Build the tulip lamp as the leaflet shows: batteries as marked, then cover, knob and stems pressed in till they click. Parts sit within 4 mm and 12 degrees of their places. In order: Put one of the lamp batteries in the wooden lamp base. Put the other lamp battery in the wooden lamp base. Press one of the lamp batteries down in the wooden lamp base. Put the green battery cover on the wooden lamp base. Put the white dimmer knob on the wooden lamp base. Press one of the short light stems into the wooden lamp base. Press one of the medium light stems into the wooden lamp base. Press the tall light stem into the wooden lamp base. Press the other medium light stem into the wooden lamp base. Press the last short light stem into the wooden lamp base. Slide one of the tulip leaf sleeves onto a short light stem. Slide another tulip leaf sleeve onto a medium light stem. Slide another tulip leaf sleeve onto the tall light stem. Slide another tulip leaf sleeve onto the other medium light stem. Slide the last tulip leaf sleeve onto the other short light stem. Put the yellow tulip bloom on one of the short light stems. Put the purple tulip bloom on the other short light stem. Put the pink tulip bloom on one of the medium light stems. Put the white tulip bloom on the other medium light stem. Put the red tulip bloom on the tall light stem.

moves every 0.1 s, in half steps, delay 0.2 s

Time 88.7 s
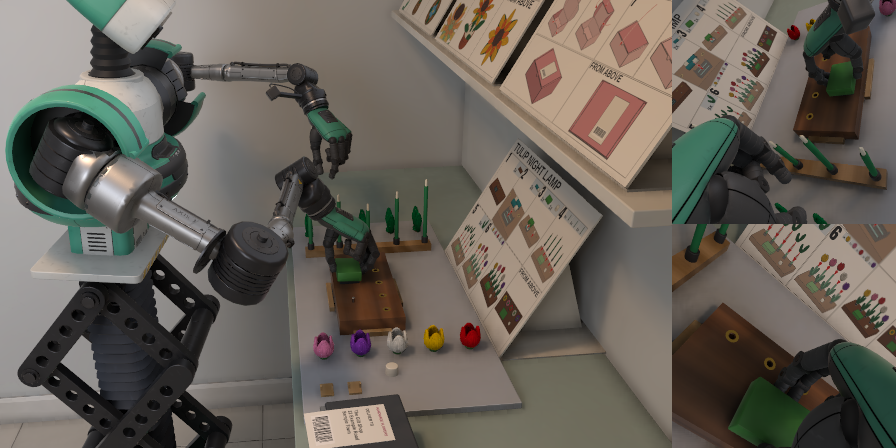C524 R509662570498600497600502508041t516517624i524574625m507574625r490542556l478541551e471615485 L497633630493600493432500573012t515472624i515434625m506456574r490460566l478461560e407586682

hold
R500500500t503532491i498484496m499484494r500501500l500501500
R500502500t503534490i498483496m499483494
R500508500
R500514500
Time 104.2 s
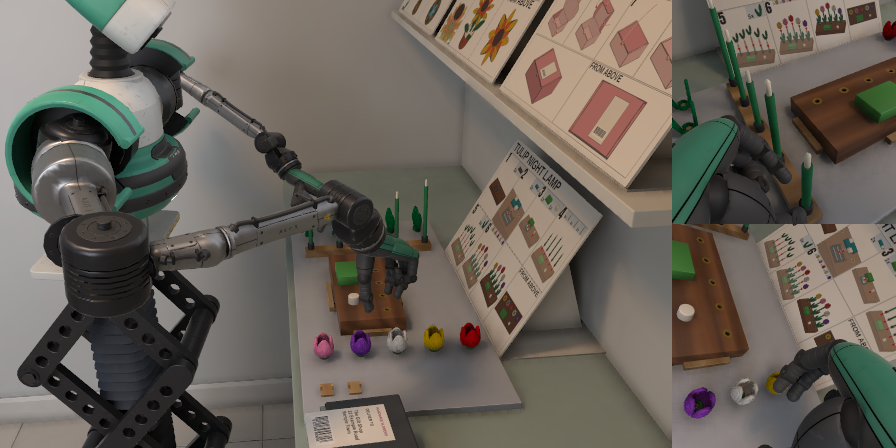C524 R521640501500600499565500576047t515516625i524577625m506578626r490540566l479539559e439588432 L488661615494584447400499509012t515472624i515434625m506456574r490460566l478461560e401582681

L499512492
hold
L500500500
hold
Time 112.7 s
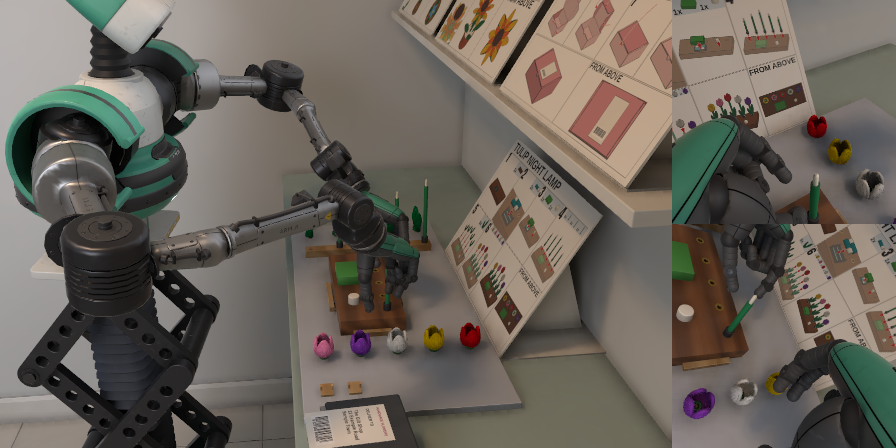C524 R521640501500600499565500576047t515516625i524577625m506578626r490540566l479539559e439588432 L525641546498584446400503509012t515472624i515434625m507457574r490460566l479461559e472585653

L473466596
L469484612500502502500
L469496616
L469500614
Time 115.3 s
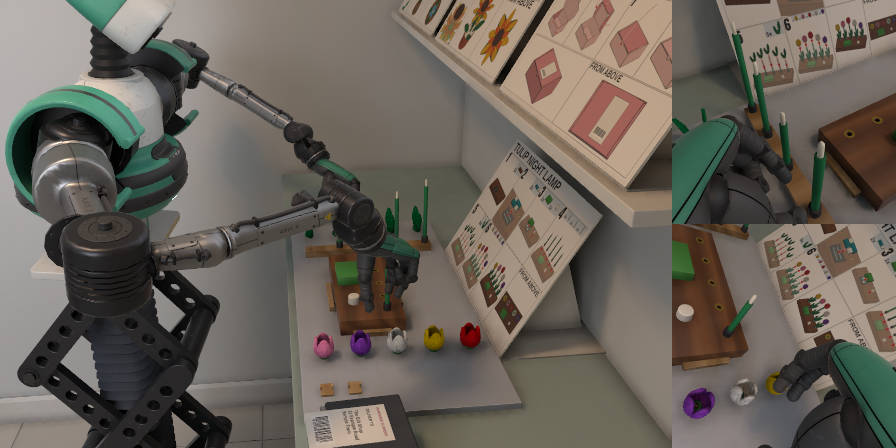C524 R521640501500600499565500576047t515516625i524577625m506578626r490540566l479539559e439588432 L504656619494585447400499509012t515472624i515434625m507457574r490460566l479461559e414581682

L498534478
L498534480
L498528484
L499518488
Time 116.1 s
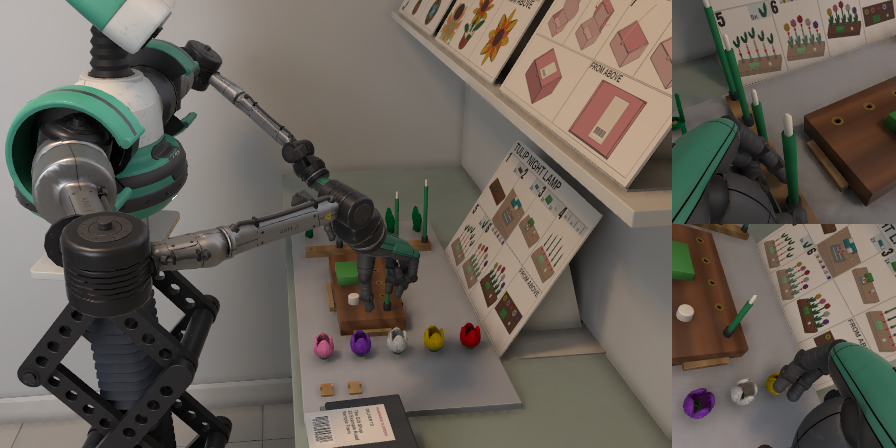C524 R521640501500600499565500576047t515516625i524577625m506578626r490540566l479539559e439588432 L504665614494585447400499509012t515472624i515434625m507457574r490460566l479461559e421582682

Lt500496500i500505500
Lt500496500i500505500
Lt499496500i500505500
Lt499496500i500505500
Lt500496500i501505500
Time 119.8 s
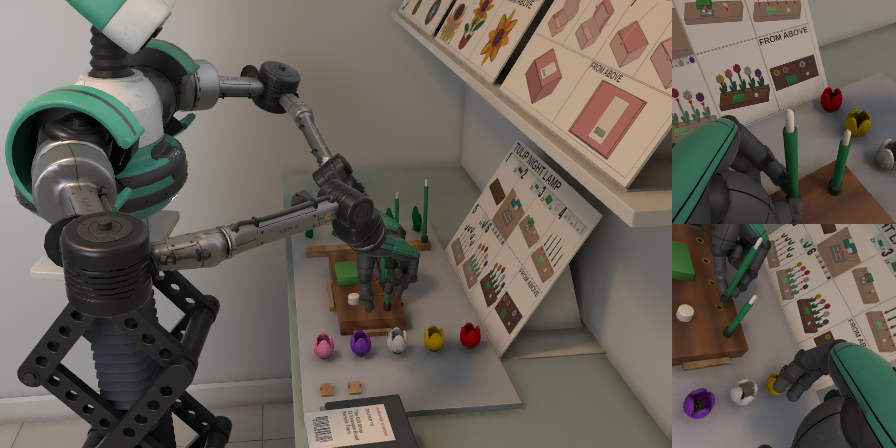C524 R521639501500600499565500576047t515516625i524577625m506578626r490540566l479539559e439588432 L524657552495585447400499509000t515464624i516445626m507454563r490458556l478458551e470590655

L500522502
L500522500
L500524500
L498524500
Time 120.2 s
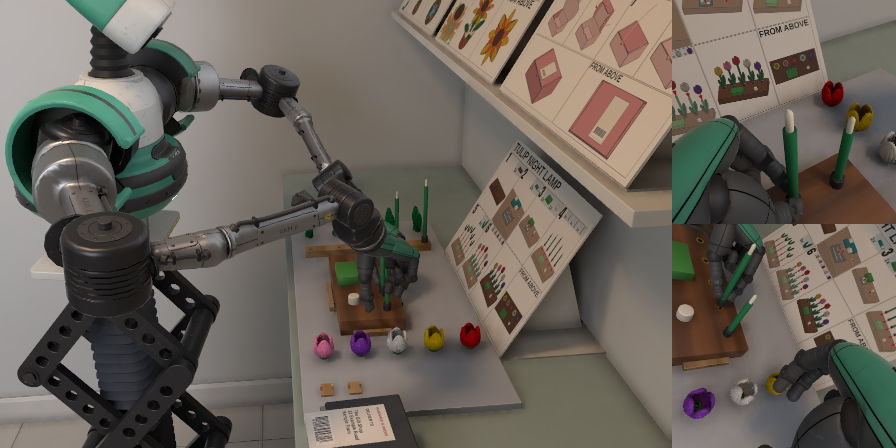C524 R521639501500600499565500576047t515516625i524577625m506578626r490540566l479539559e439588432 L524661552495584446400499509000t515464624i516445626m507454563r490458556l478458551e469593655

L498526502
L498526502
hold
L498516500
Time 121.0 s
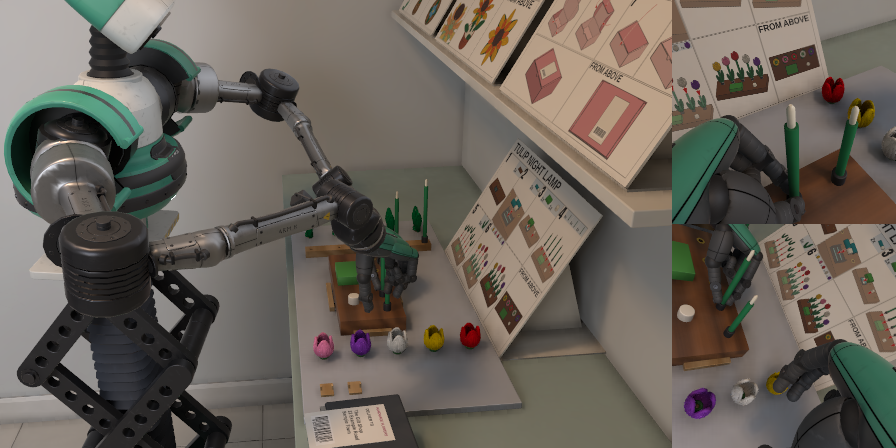C524 R521640501500600499565500576047t515516625i524577625m506578626r490540566l479539559e439588432 L524662552495584446400500509000t516464624i516446625m507454563r490458556l478458551e469594655

hold
hold
hold
hold
Lt501494498i501506498
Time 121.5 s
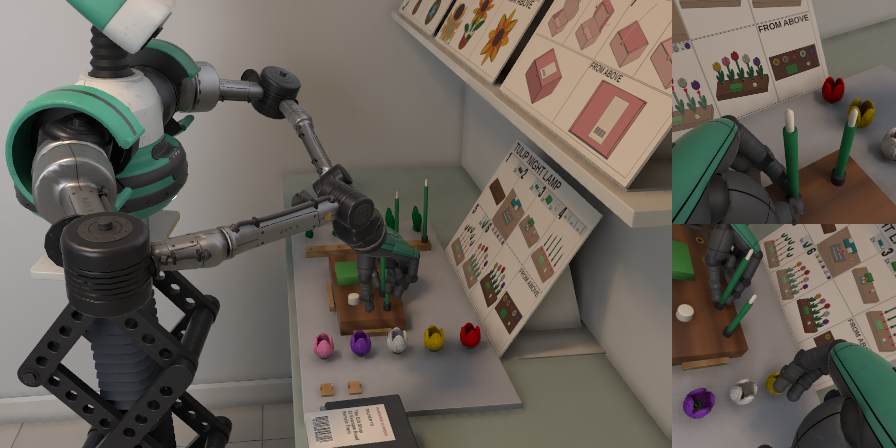C524 R521640501500600499565500576047t515516625i524577625m506578626r490540566l479539559e439588432 L524662552495584446400499509000t515464624i516445626m507454563r490458556l478458551e469593654

Lt500499500i500500501
Lt500501500i500499500
Lt500502500i500499499
Lt500502500i499496500
L500500500t500503500i499495500
Lt500508500i499491499m500501504r500500503l500502503
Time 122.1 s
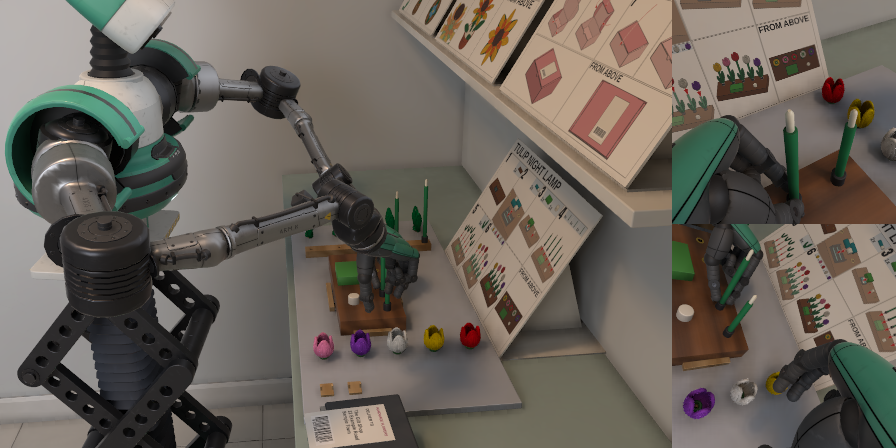C524 R521639501500600499565500576047t515516625i524577625m506578626r490540566l479539559e439588432 L524662552495584446400500509002t515466624i516443627m507454563r490458556l478458551e469593655

Lt500506500m500500504r500501504
Lm500501504r500502507l501502506
Lm500503505l501500504
Lm499502505r500501504l501500502
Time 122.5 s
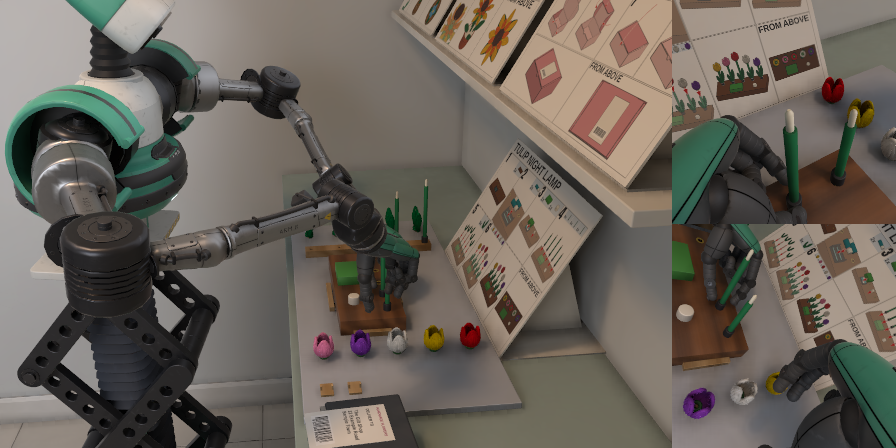C524 R521639501500600499565500576047t515516625i524577625m506578626r490540566l479539559e439588432 L524662552495584446400500509013t515472624i515434625m507455567r490459561l478460554e469593655

Lr500500502l500500502
L499488506m500500502r500500502
L502472518m500500502l500500502
L503446526r500500501
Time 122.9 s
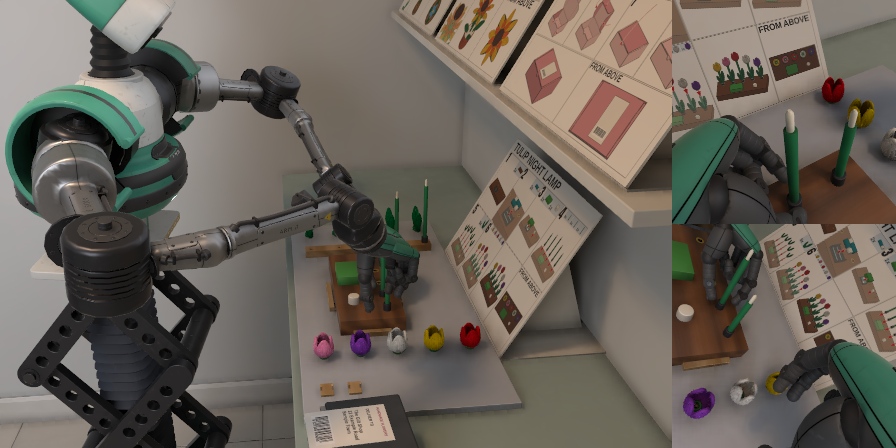C524 R521640501500600499565500576047t515516625i524577625m506578626r490540566l479539559e439588432 L524662552495584446400499509012t515473625i515433625m506457571r490460565l478460558e469593655

L503422526m500499502
L500404518l501501501
L499392508e488442519
L503392510e489438515
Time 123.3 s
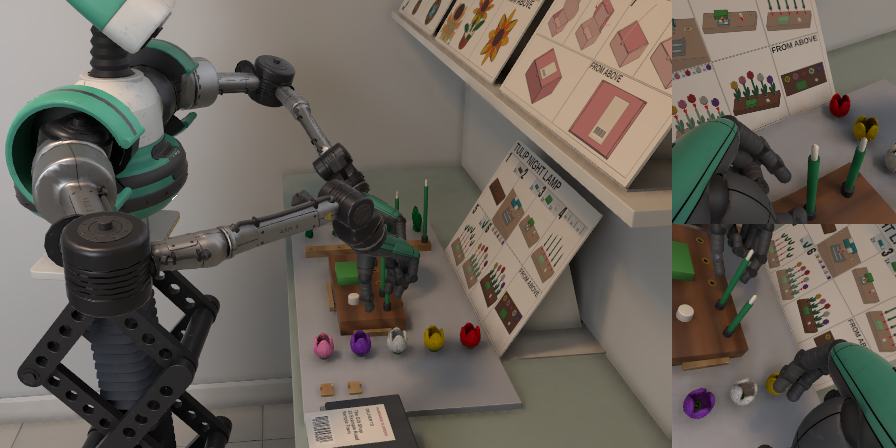C524 R521639501500600499565500576047t515516625i524577625m506578626r490540566l479539559e439588432 L524650557495584446400500509013t515473625i515433625m506457573r490460566l478460559e467588659

L512396525
L523422552
L535454580
L541484598
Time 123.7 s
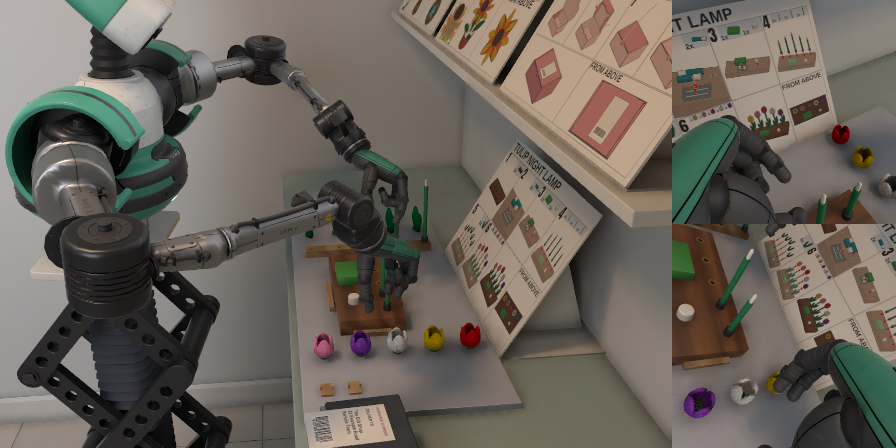C524 R521640501500600500565500576047t515516625i524577625m506578626r490540566l479539559e439588432 L526629561495584447400500509013t515473625i515433625m507457574r490460566l479461560e464576663

L544496607
L544500605
L544500605e470502519
L544500603e477500514
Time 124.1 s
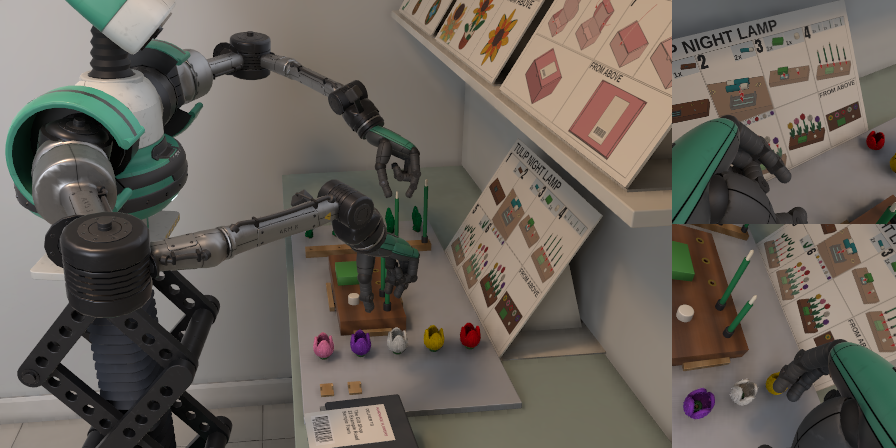C524 R521639501500600499565500576047t515516625i524577625m506578626r490540566l479539559e439588432 L534626580495584446400499509013t515473625i515433625m507457574r490460566l479461560e455575670

L546500605
L544500605502500500500
L544502605
L541512598
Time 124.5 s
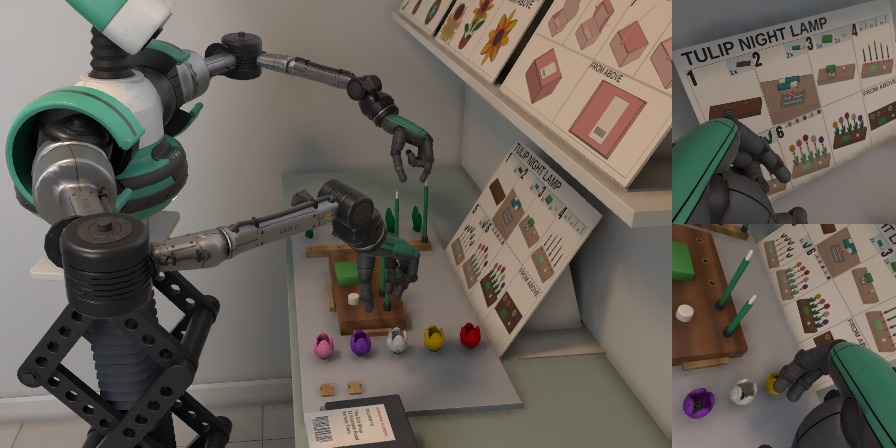C524 R521639501500600499565500576047t515516625i524577625m506578626r490540566l479539559e439588432 L543626601494584446400499509013t515473625i515433625m507457574r490460566l479461560e449576673

L537532592
L530560569
L516588538
L505604513e515526489
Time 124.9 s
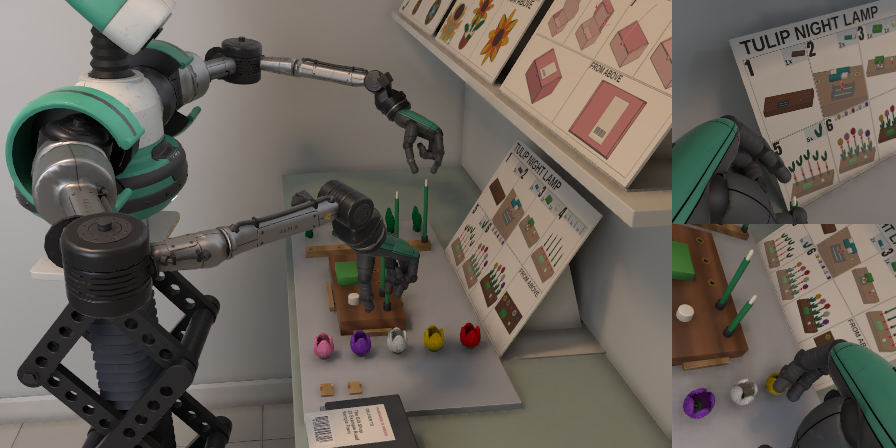C524 R521640501500600499565500576047t515516625i524577625m506578626r490540566l479539559e439588432 L551630620494584447400499510013t515473625i515433625m507457574r490460566l479461560e449579673

L500604502
L500586500
L498566500
L500538500
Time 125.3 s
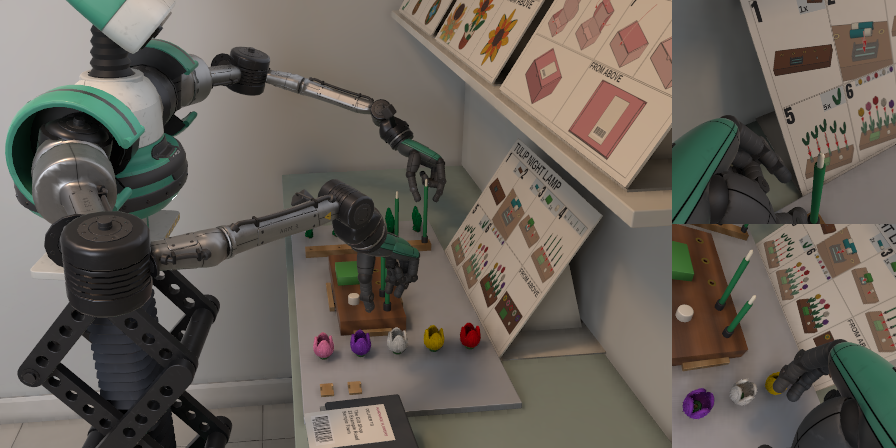C524 R521639501500600499565500576047t515516625i524577625m506578626r490540566l479539559e439588432 L552650623494584447400499510013t515473625i515433625m507457574r490460566l479461560e452584671

hold
hold
hold
hold
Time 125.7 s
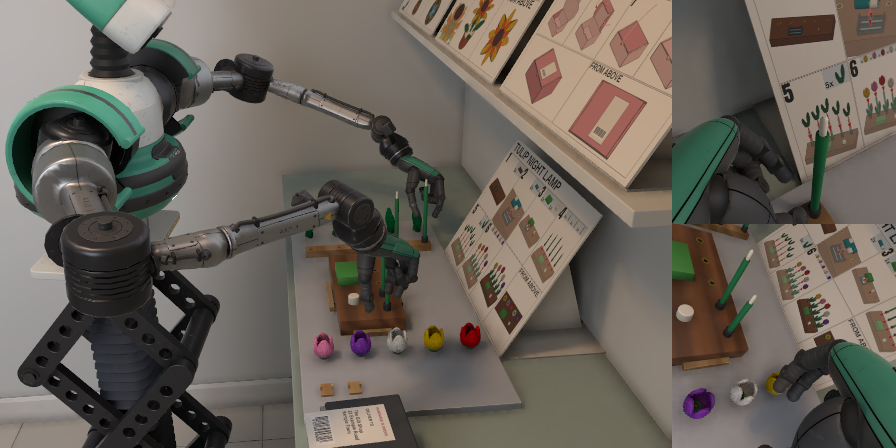C524 R521640501500600499565500576047t515516625i524577625m506578626r490540566l479539559e439588432 L552657623494584447400499510013t515473625i515433625m507457574r490460566l479461560e454588670

L499512492
L498524484
L496534478
L498534478
L498530480
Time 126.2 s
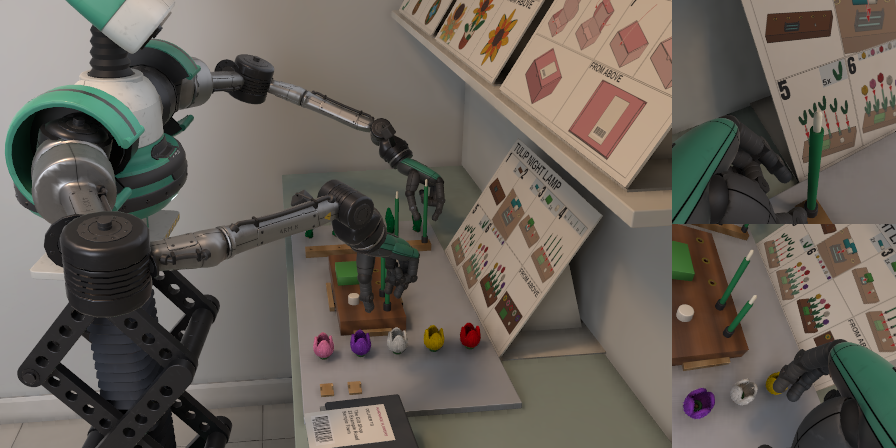C524 R521639501500600499565500576047t515516625i524577625m506578626r490540566l479539559e439588432 L552659622494584447400499510013t515473625i515433625m507457574r490460566l479461560e454589669

L497524486
L499512492
hold
L500500500
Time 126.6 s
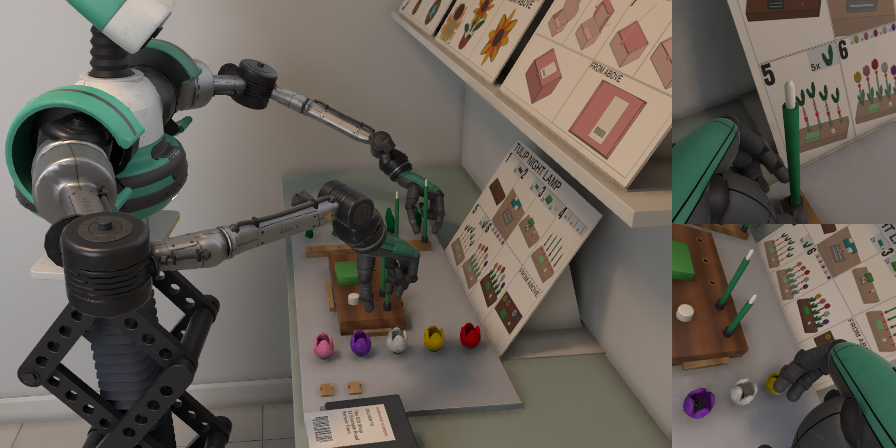C524 R521640501500600499565500576047t515516625i524577625m506578626r490540566l479539559e439588432 L551665618494584447400499510013t515473625i515433625m507457574r490460566l479461560e456591668

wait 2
Lt500494500i501505500
hold
Lt500495500i500505500
Lt500495500i500505500
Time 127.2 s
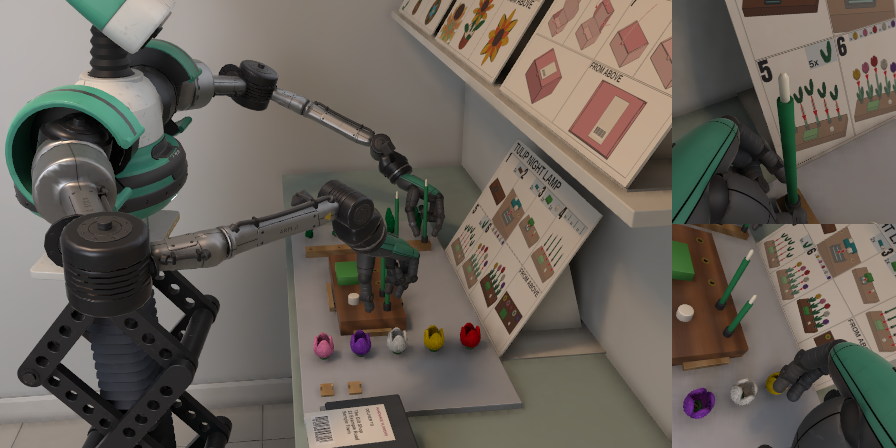C524 R521640501500600499565500576047t515516625i524577625m506578626r490540566l479539559e439588432 L551666617494584447400499509011t515472625i515434625m507457574r490460566l479461560e456592668

Lt500495500i500505500
Lt500495500i501506500
Lt500495500i501506500
Lt500497499i501503499
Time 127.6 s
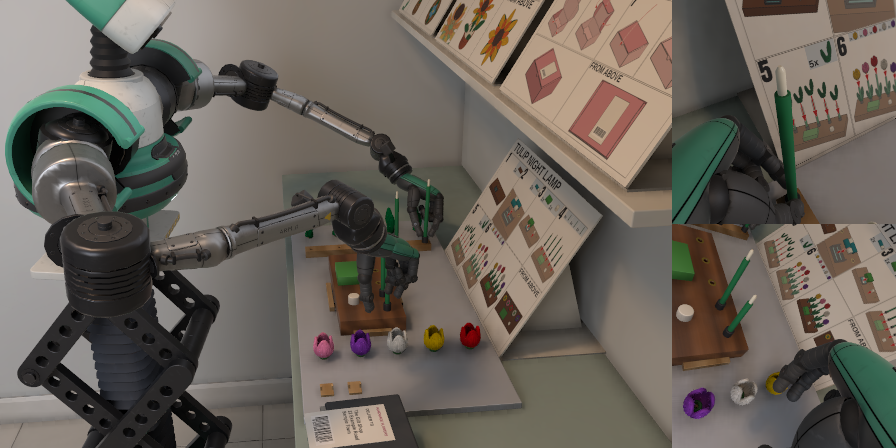C524 R521640501500600499565500576047t515516625i524577625m506578626r490540566l479539559e439588432 L551666617494584447400499509001t515465625i516441626m507457574r490460566l479461560e456592668

Lt500493497i501506497m500500499r500500499l500500499
Lt501488496i502510496m500500497r500500497l500500497
L500488500t501488496i501511496l501500497
L500466500m500500497r500500497
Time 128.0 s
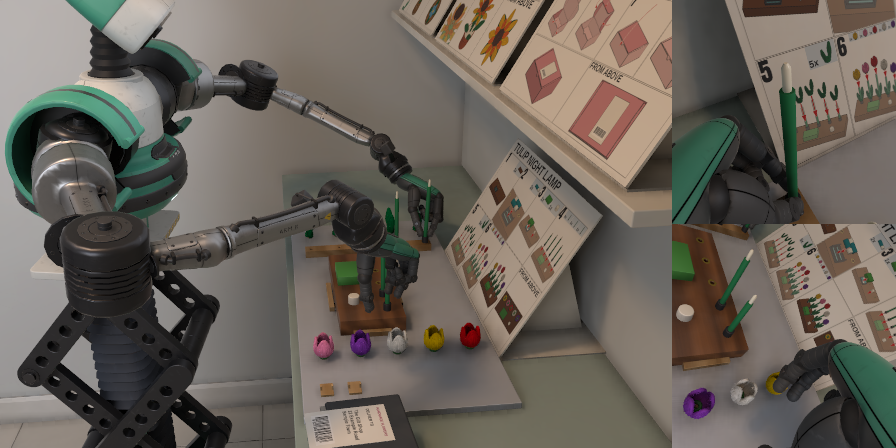C524 R521640501500600499565500576047t515516625i524577625m506578626r490540566l479539559e439588432 L551666617494584447400499509000t515463624i516443625m507457573r490460565l479461559e456592668

L505442494m500500497r500500497l501499497e497466508
L510424483i502511496m500500497
L506434460m500500497r500500497l500500498
L489464429m500500497r500499497l500500498
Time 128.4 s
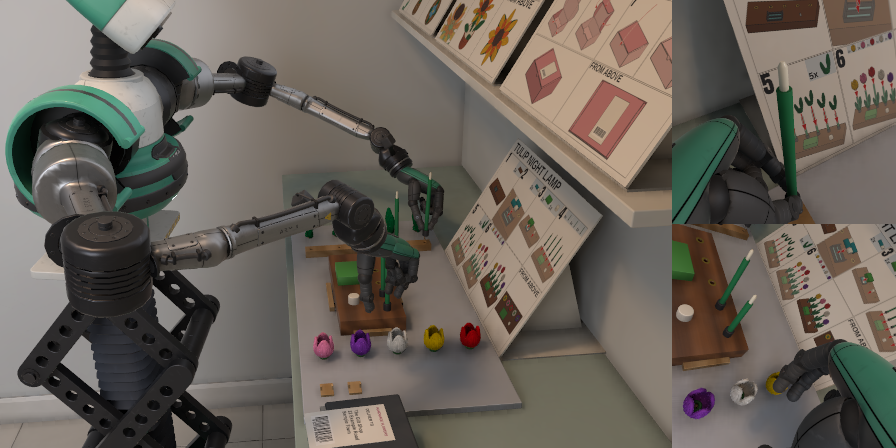C524 R521640501500600499565500576047t515516625i524577625m506578626r490540566l479539559e439588432 L552660617494584447400499509000t515462624i516443625m507456570r490460562l479461556e455589669

L465490404
L446498396m500500497r500499498l500499498e511466495
L435498399e509464495
L431498401
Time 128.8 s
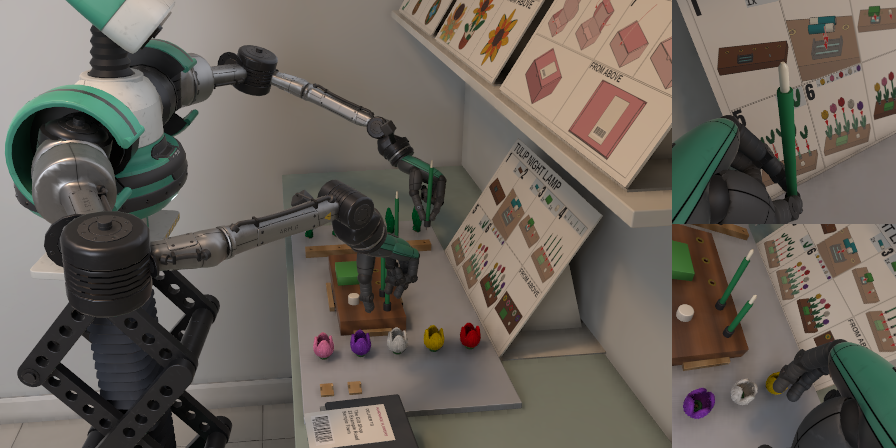C524 R521640501500600499565500576047t515516625i524577625m506578626r490540566l479539559e439588432 L550651605494585447400499509000t515462624i516443625m507456566r490460558l479460553e457583668

L429500401m500499498r499499499l500499499
L429502401500500502500
L435504403
L439506408t502489496r500499499
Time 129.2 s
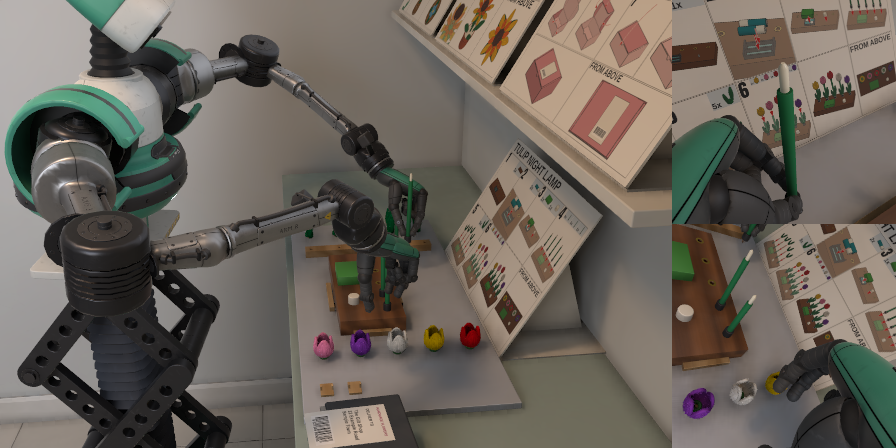C524 R521639501500600499565500576047t515516625i524577625m506578626r490540566l479539559e439588432 L536651585494585447400499509000t515462624i516443625m507456564r490459557l479459552e458578667

L451518427
L470528457
L488530483
hold
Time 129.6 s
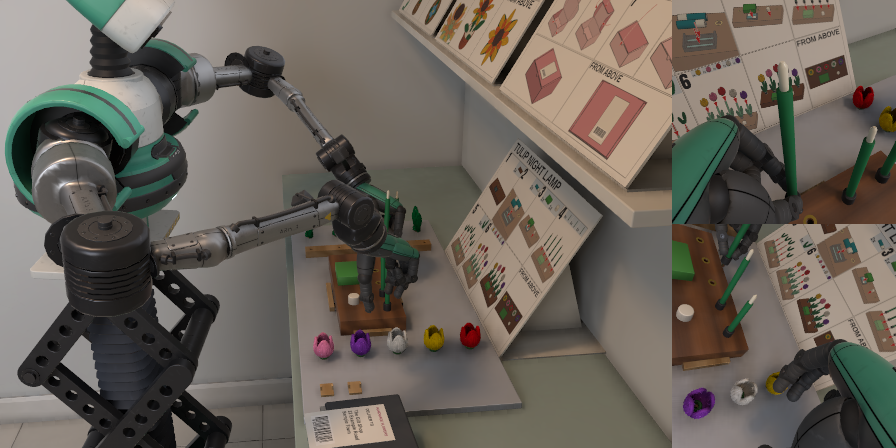C524 R521640501500600499565500576047t515516625i524577625m506578626r490540566l479539559e439588432 L524653567494585447400499509000t515462624i516443625m507455563r490458556l478459551e461584665

hold
hold
L500500500
L500502500500500498500
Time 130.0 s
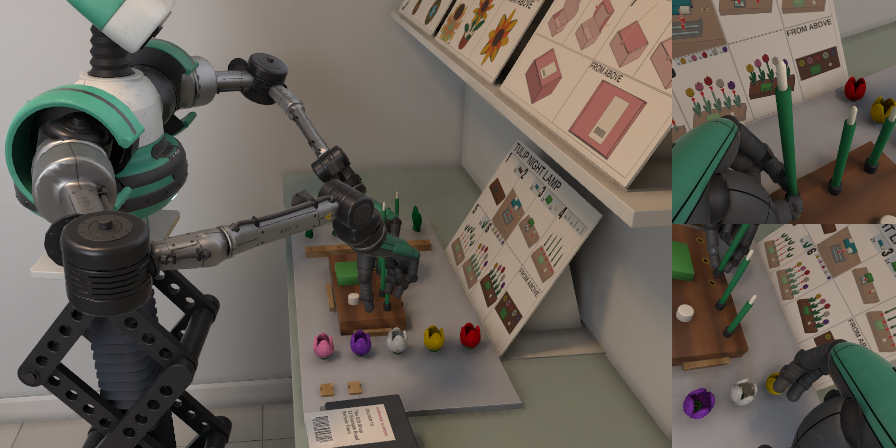C524 R521639501500600499565500576047t515516625i524577625m506578626r490540566l479539559e439588432 L523657565494585447400499509000t516462624i516443625m507455563r490458556l478459551e462587663

L498508500497500492500
L496514502495500485500e487522507
L496520502495500487500
L498522502499500494500
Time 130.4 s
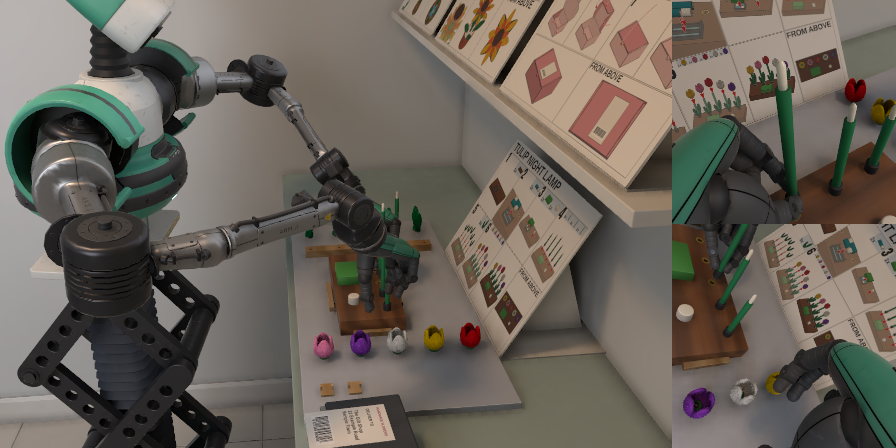C524 R521640501500600499565500576047t515516625i524577625m506578626r490540566l479539559e439588432 L523658565497584446400502509000t516462624i516443625m507455563r490458556l478459551e462588664

L500524502
L500524500
L500524500
L500526500
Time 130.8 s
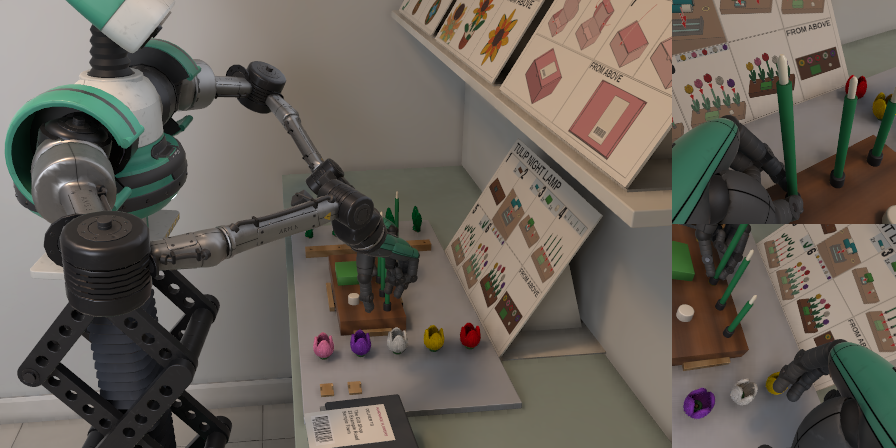C524 R521639501500600499565500576047t515516625i524577625m506578626r490540566l479539559e439588432 L522662565500584445401507509000t516462624i516444625m507455563r490458556l478459551e460592664

L500526500
L500522500
L502514500
L502506498
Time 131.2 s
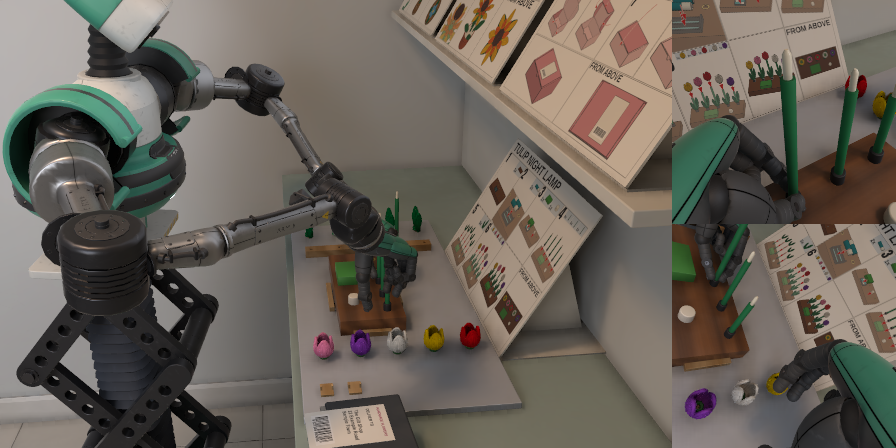C524 R520639501500600499565500576047t515516625i524577625m506578626r490540566l479539559e439588432 L522663565501583444401508509000t518462624i517444625m507455563r490458556l478459551e460594664

L502498498
L500494498
L500494498
hold
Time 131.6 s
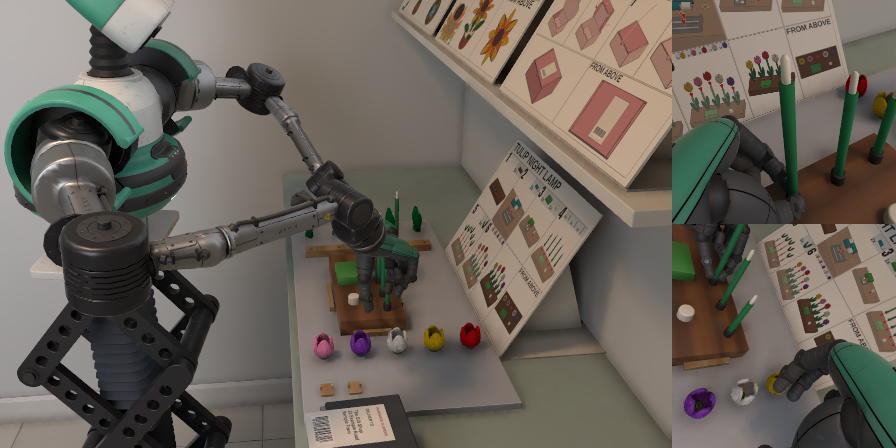C524 R521640501500600499565500576047t515516625i524577625m506578626r490540566l479539559e439588432 L522662565501584445401507509000t517463624i516444625m507455563r490458556l478459551e460593664

hold
Lt501491497i501508497r500499500
Lt500497499i500503499
Lt500501500i500499500r500501500
Lt500501500i500499500r500501500
L500498500t501501500i500498500
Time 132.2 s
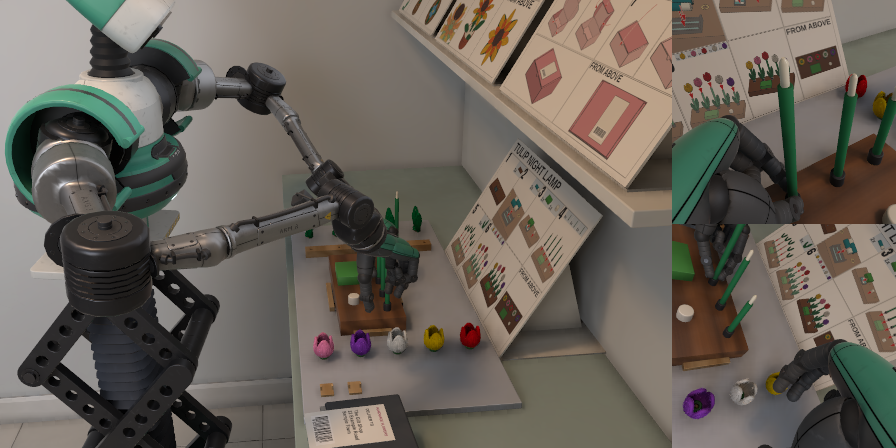C524 R521639501500600499565500576047t515516625i524577625m506578626r490540566l479539559e439588432 L522662565500584445401506509000t516463624i516444625m507455563r490457556l478459551e460593664

Lt501502500i500497500
Lt500505500i499494500m500500502r500500501l500501501
Lt500507500i499493500r500502503l501502503
Lt499505500m500501507r500501506l500502505
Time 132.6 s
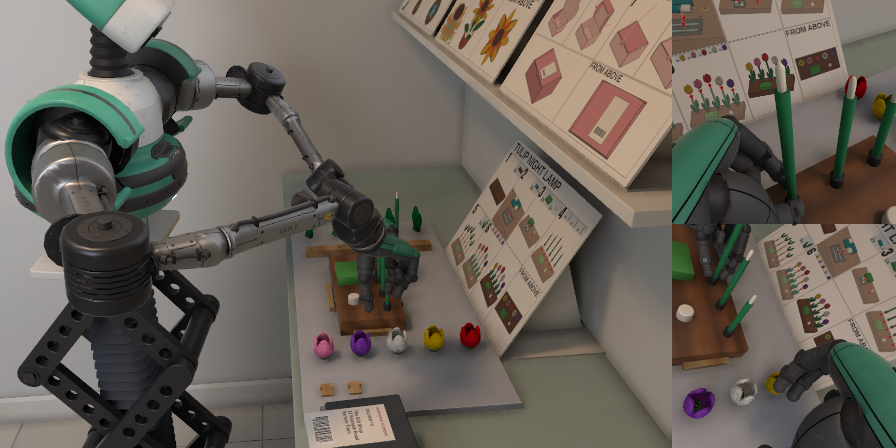C524 R521639501500600499565500576047t515516625i524577625m506578626r490540566l479539559e439588432 L522662565501584445401507509003t516466624i516442625m507455563r490458556l478459551e460593664

Li500497500m500501504
Lm499501507r500500503l500500502
Lm499500505r500500502l501500502
L500496502m500500505r500500502l501501502
